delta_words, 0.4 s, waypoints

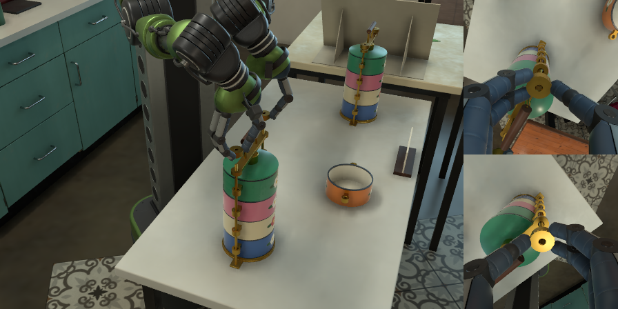R 9 524 820, -1 100 -1, -88 -1 -48, 20, tips 0 -19 146, 12 18 147, -12 18 147. L 70 524 963, -2 100 1, 100 2 -3, 18, tips 0 18 145, 12 -17 146, -12 -18 146. Base. Camera 842, 0 55 84, 100 0 0

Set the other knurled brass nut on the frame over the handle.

R right 1 down 25 near 1 tipaway 0 close 16t500505498i500497498m500497498 L down 24 near 1 tipaway 0 close 15t500496499i500503499m500503499 B500500500
